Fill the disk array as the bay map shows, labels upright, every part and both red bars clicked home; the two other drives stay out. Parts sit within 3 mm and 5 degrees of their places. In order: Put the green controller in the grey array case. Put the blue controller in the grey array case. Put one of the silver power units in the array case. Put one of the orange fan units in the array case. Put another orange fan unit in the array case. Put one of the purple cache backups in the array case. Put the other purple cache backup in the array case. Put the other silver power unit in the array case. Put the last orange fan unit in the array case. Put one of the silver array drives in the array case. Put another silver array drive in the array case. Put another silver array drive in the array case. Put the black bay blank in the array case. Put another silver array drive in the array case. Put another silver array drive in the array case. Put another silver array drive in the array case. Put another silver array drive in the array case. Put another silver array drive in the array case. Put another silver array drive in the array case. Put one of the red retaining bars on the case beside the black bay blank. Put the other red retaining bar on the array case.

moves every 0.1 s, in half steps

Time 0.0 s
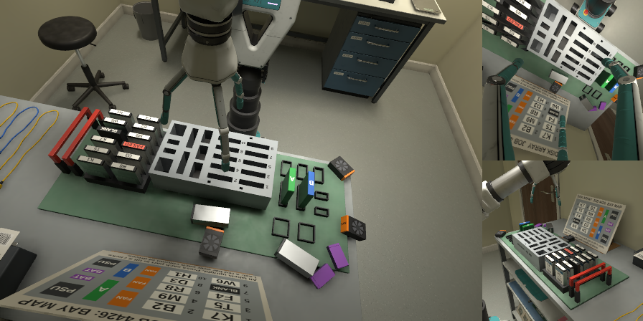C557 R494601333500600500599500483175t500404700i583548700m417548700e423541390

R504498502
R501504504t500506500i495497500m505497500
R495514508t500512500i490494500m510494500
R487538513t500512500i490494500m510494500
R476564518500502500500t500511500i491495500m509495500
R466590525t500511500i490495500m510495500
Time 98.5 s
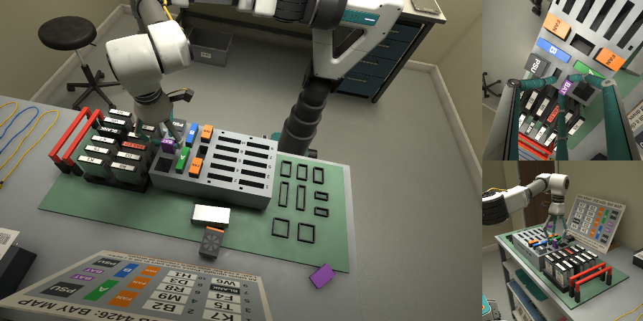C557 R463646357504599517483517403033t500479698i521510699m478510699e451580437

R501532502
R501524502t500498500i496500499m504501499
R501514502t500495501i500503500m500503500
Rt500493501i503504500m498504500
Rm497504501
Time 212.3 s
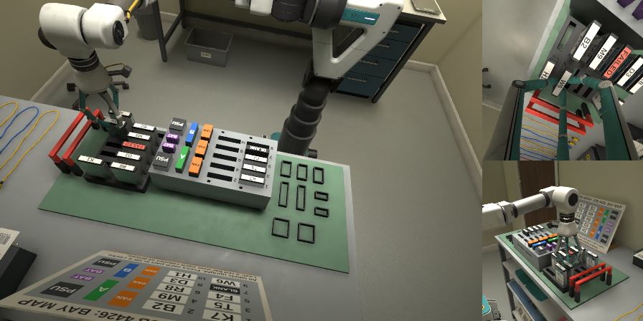C557 R419651376499600500481500402021t500483700i515509699m486509700e451585464

Rt500514495i485491494m514490494
Rt500527489i471483486m528482485
R503496501t500535484i462477478m539476477
R503482501t500535484i473477484m529476482
R503464501t500535484i476476484m527475483
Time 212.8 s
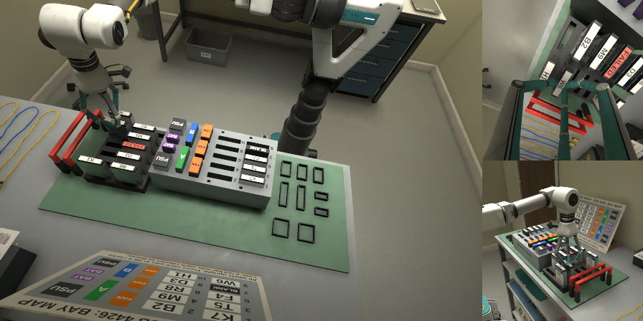C557 R419651376500600500481500402008t500486698i504508696m496508696e451585464

R503430501t500533485i476475484m525474483
R504398502i477474484m525473483
R504368502
R506354501i477474485m524473484
R514360500
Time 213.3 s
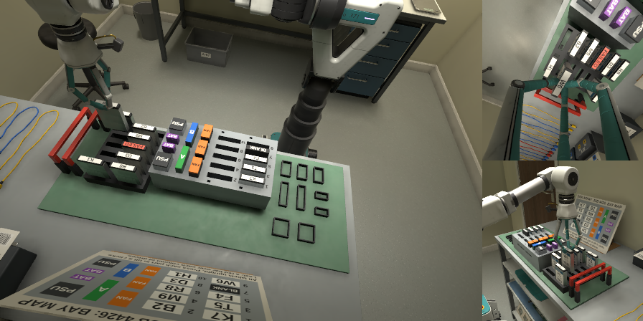C557 R419630376499600499481499402008t500486698i505507696m497507696e450583461

R531376499i478474485m522473484
R563410495
R595442493i480473485m521472484
R624468489
R643484485t500535485i481473486m520472485
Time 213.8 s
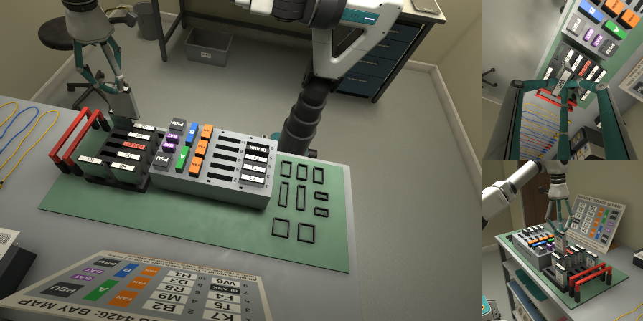C557 R431617375499600500481499402007t500485698i505506696m496506696e450581457

R652492484
R657496484t500536484i482473486m519472485
R658496486
R658498486i483473487m517471486
R656498487
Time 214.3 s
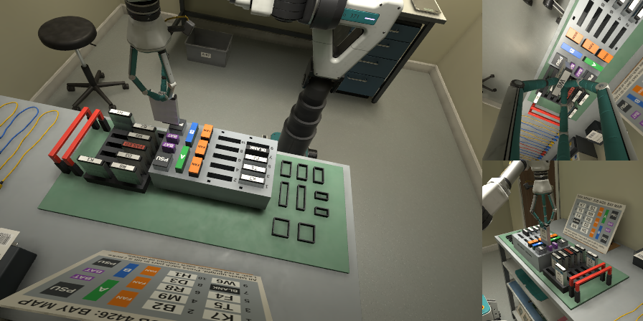C557 R463616371498600500481499402007t500484698i505506696m496506696e450581454

R657498484i484473487m516471486
R657496484
R657496484t500537484i486472488m515471487
R656496487
R656498487
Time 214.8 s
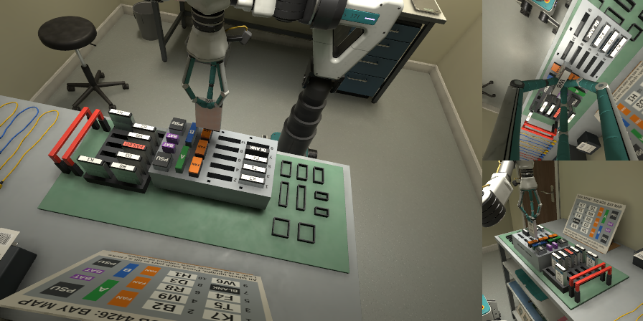C557 R493616367499600500481500402007t500484699i505505696m496506696e451578441

R656496487i487472488m513470487
R655498485
R650502486e529442419
R639508486e529442427
R605520493e524454449
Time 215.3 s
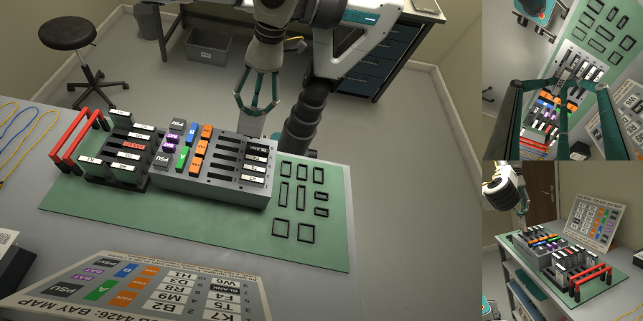C557 R521617363499600500481500402007t500484699i505505696m496505696e455571422

R570530497
R537532498
R517526501
hold
R504504502
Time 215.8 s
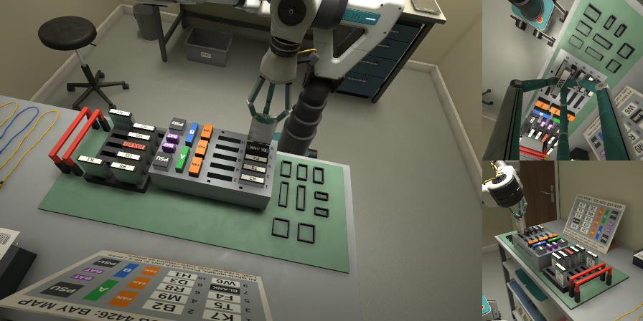C557 R528623363499600500481500402007t500484699i505505696m496505696e458569417

hold
Rt500538483i488472489m512471488
hold
hold
R501500504499502498500
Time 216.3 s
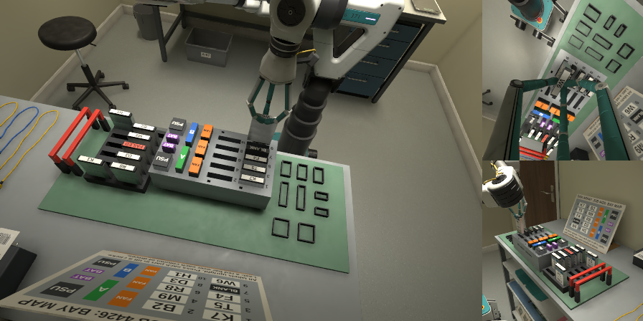C557 R528623363499600500481500402007t500484699i505505696m496505696e457569417

R499504506499504496500
R499510506
R501514504
R502518503499502498500
R504520502
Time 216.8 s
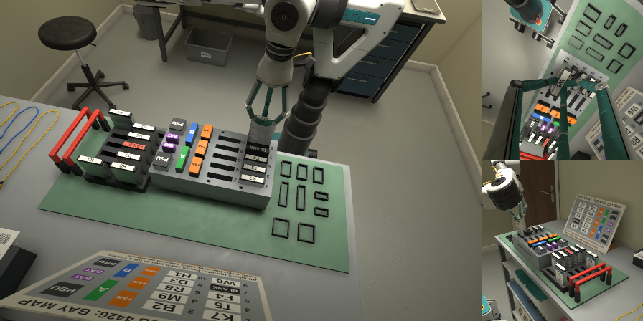C557 R527626363502600500479500402007t500484699i505505696m496505696e456571419

R503518501
R503516501
R503516501
R504516502
hold
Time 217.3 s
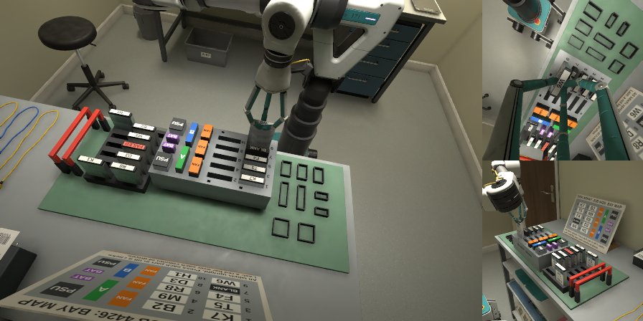C557 R527630363502600499479500402007t500484699i505505696m496505696e456573419

R502504503
Rt500539482
hold
hold
R504508502t500541481i486471487m514470487
R504522502t500542480i484470486m516469486
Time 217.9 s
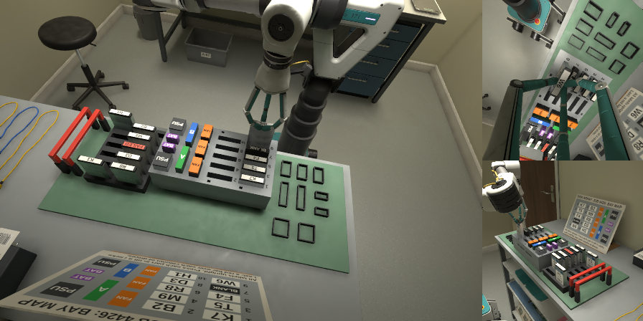C557 R527631363502600499479499402007t500484699i505505696m496505696e456573420

R503548501m516469485
R501568502
R501580502
R502582503
R504576502e495524510
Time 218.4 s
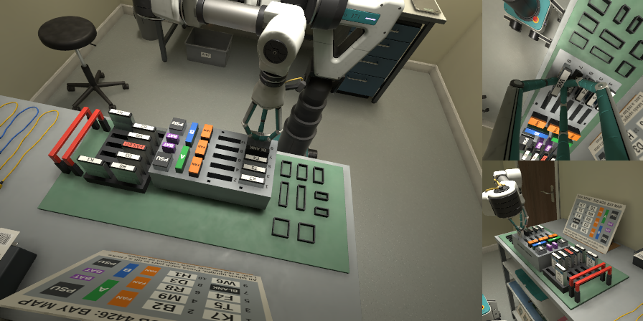C557 R527642363502600499479500402007t500484698i505505696m496505696e455579420

R504568502e496494512
R503554501e498470511
R502546503t500540482i466478478m534478477e500458507
R501544502t500545479i461475473m539474472e502474506
Rt500548477i458473470m542473469
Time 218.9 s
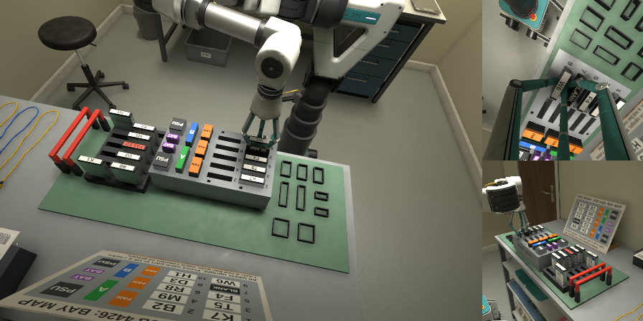C557 R528651363502600498479499402006t500484698i504505695m497505695e455574421

Rt500549475i456472468m544471467
R500528500t500550475i455471467m544470466
Rt500551474i455470465m545470464
Ri454470465m546470464
Rt500540482i464477476m537476475
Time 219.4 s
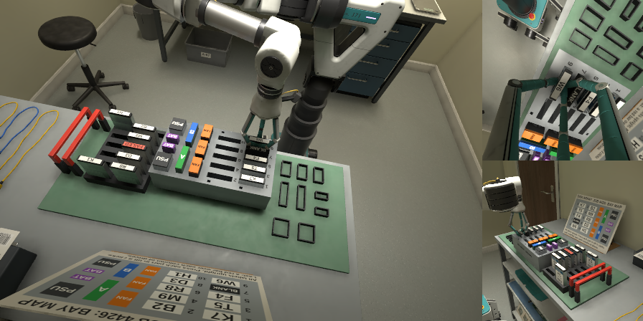C557 R528652363502600497479498402006t500484697i504505695m498505695e455573422

R501514502t500514496i487492494m513491494e506468501
R501502502t500499500i500500501m500500501e508454502
R501490502t500498500i501500500m499500500
R501486502t500498500i501501500m499501500
R501476504t500499500i502501500m498501500
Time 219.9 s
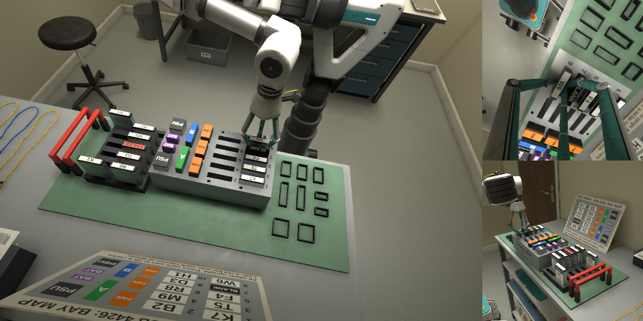C557 R527651363502600499479499402010t500481697i505506695m496506696e456567422

R499460503i501501500
R491446504m499500499
R468444506
R439450509
R405466512501498502500t500499501i507503502m492503502
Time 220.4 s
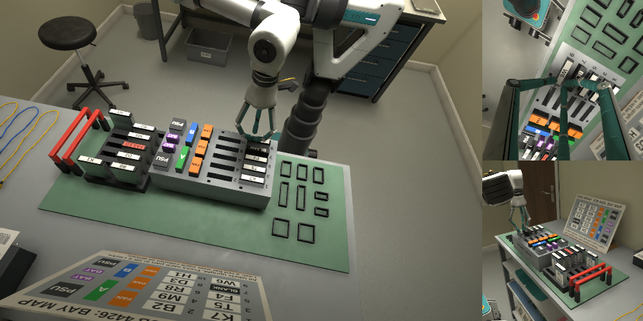C557 R522642364502600499479499402013t500480697i507507695m494507695e455566427

R378482515t500498502i509503503m490503503
R362492516t500499502i510503503m490503503
R355496516i506502502m494502502
R353498517
R354498518i502501501m498501501
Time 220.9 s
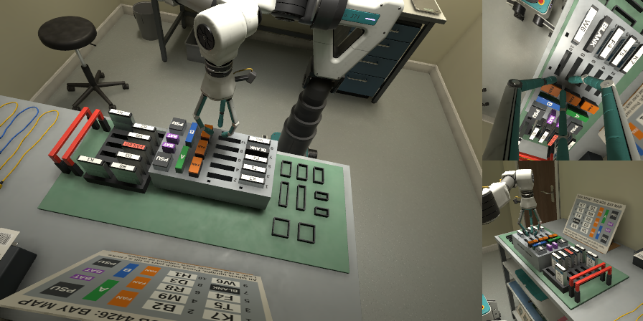C557 R495641366502600499480500402029t500479699i518511699m483511699e450576446

R354498518501498504500t500499500
R354498518
R353498517
R353498517
R353498517
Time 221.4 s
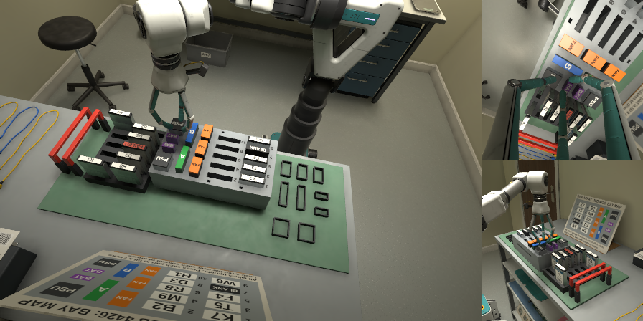C557 R466641370501600499481500402030t500478699i518511699m482511699e450583459

R358500516
R367506515
R386516515502500503500
R421524511
R454526506
